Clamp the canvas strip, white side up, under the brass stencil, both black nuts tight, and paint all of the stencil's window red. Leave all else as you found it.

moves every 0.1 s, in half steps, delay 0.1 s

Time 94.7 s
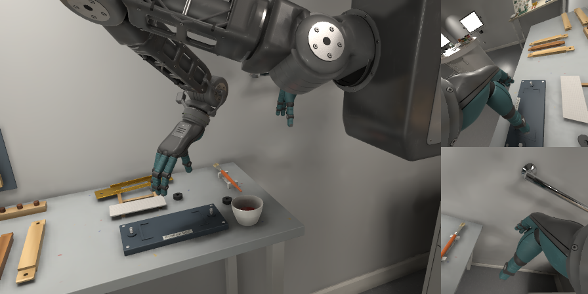C521 R542572500486599502491497599096t515488623i521606624m504606625r487607622e633508508 L463588431489599507556500583096t515512623i521394624m504394625r487393622e453486385

hold
R500496500 L500496500
R500488500e500488500 L500488500e500488500
R500478500e500476500 L500478500e500476502
R500466500e500464500 L500466500e500464502
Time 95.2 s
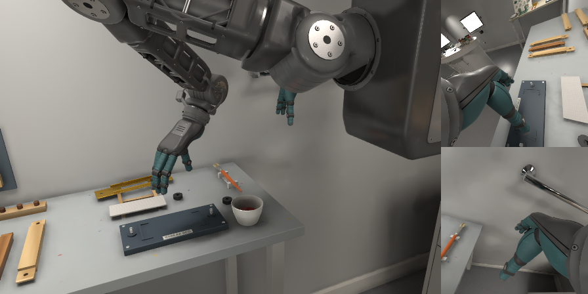C521 R542570500486599502491497599096t515488623i521606624m504606625r487607622e633507508 L463586431489599507556500583096t515512623i521394624m504394625r487393622e454485385

R500456500e500458500 L500456500e500458498
R500446500e502452500 L500446500e502452494
R500448500e502454500 L500448500e502454494
R500454500e500456500 L500454500e500456496
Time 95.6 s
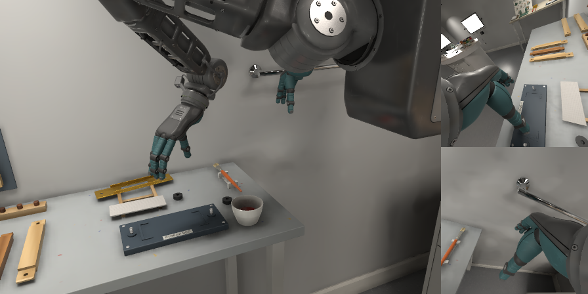C521 R542561500486599502491497599096t515488623i521606624m504606625r487607622e633498508 L463577431489599507556500583096t515512623i521394624m504394625r487393622e454477385

R500458500e500456500 L500458500e500458500
R500460502e500458500 L500460500e500458502
R500458500e500460500 L500458500e500458500
R500460500e500460500 L500460500e500458502
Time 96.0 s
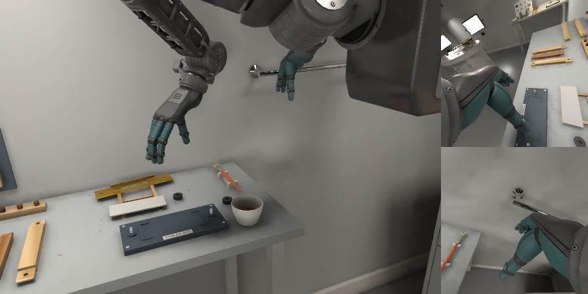C521 R542552500486599502491497599096t515488623i521606624m504606625r487607622e633489508 L463568431489599507556500583096t515512623i521394624m504394625r487393622e454468384

R500458500e500458500 L500458500e500458500
R500460500e500458500 L500460500e500460500
R500460500e500460500 L500460500e500460500
R500460500e500460500 L500460500e500460500
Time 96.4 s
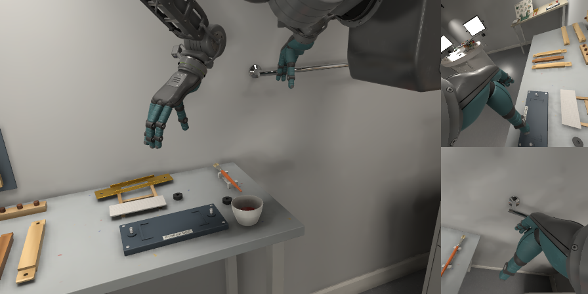C521 R542543500486599502491497599096t515488623i521606624m504606625r487607622e633481508 L463559431489599507556500583096t515512623i521394624m504394625r487393622e454459384

R500460500e500460500 L500460500e500460502
R500460500e500458500 L500460500e498460502
R500456500e500456500 L500456500e500456500
R500456500e500456500 L500456500e500456500
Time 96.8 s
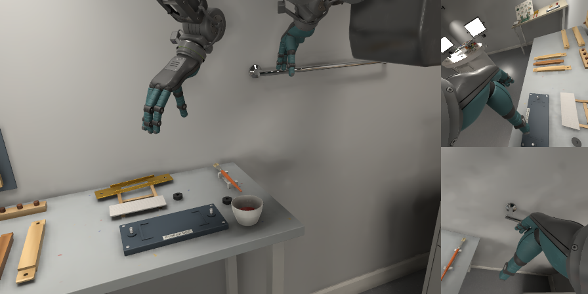C521 R542535500486599502491497599096t515488623i521606624m504606625r487607622e633472508 L463551431489599507556500583096t515512623i521394624m504394625r487393622e454451385

R500456500e500456500 L500458500e500456500
R500458500e500458500 L500458500e500458500
R500462500e500460500 L500460500e500460502
R500472500e498464500 L500470500e498464508
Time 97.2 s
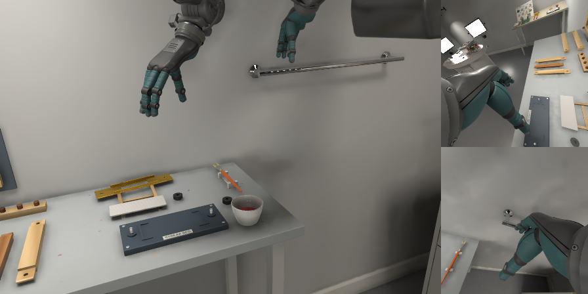C521 R542526500486599502491497599096t515488623i521606624m504606625r487607622e633463508 L463542431489599507556500583096t515512623i521394624m504394625r487393622e454442385

R500482500e498476500 L500482500e498476508
hold
hold
L500500500
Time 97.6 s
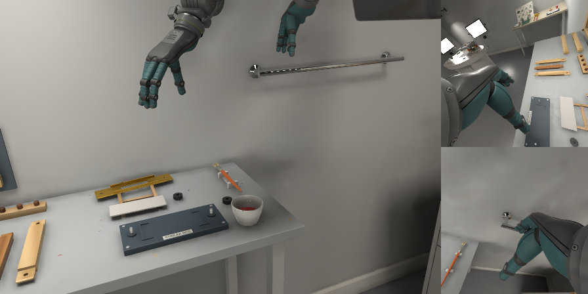C521 R542523500487599502491497600096t515488623i521606624m504606625r487607622e633458508 L463539431489599507556500583096t515512623i521394624m504394625r487393622e453437386

R500498500
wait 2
Li501500500r500505501
Lm501500500r500528499
Li502500500m502500500r501560478
